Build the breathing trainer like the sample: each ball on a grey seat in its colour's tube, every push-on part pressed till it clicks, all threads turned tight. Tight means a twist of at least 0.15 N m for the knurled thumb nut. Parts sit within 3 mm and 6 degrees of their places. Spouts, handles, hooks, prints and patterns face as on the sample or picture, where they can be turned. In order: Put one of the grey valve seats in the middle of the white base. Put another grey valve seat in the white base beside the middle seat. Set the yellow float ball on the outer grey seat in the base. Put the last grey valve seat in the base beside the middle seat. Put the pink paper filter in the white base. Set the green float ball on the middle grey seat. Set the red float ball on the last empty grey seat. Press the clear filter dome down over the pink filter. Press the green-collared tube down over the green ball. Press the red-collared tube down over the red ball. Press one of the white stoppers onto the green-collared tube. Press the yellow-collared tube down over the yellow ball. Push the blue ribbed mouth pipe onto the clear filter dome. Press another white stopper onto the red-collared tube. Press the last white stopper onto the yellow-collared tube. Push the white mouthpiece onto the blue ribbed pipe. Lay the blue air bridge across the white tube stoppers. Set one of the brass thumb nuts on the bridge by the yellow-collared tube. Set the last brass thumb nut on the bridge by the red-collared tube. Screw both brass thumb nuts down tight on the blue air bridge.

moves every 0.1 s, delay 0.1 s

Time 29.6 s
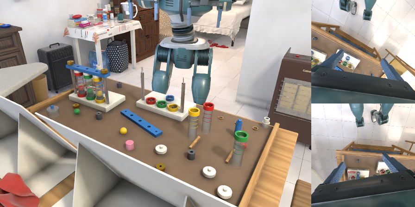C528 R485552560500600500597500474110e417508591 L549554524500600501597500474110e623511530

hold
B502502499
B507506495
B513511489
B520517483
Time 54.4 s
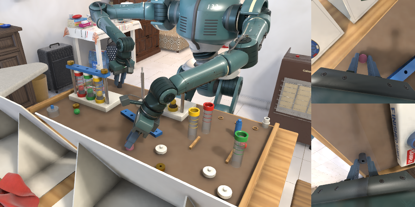C528 R455621529478594525426500433024e429546575 L478623412451587503506500600025e569557446

L500500500500500500494
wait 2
R504488499
R510475498
R522469495
R534468492
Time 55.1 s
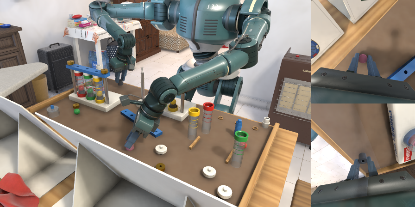C528 R457616529478594525426500433023e429544575 L478623412450587503506500600024e570557446

R542470491
R545472490500501500500
R546473490e512483455
R545473488e516479454
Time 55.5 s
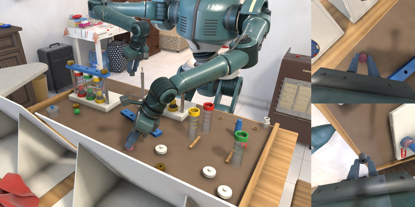C528 R474603525477594525426500433023e431540561 L478623412450587503506500600024e570557446

R541471482e522470456
R535470475e524469461
R525469467e523474469
R515470461e523472477
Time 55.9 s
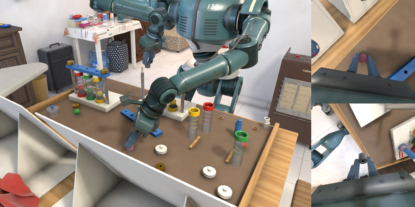C528 R492590518477594525425500433023e440528541 L478623412450587503506500600024e570557446

R506471457e523473482
R500473454e523473485
R497475453e524478485
R497480453e526480484
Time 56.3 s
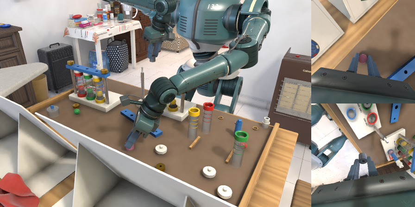C528 R496577499478594526425500434023e451516533 L478623412450587503506500600024e570557446

R498496458e522492482
R498514465e516506481
R497535479
R498548490
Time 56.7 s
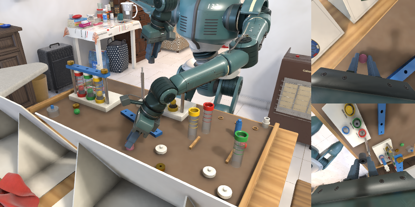C528 R495575481478594526425500434023e460513525 L478623412450587503506500600024e570557446

R499553497
R500551500
R500544501
R499533500
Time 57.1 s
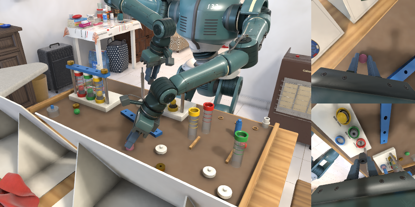C528 R495596479478594525425500434023e460524519 L478623412450587503506500600024e570557446

R499518500
R500506500
hold
hold
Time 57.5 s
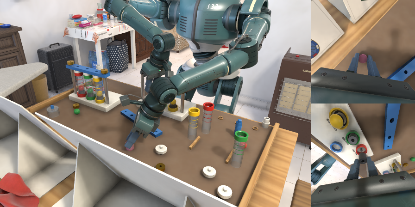C528 R494606479478594525425500434023e460529518 L478623412450587503506500600024e570557446

R500506501
R500512501
R501513501
R501511500
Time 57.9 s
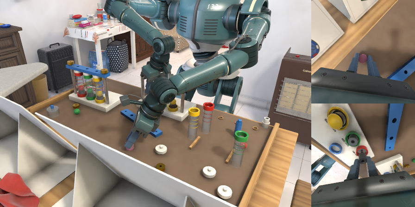C528 R495609479478594525425500434023e460530518 L478623412450587503506500600024e570557446

R500512500
R500512500
R500510500
R500507500500500500510
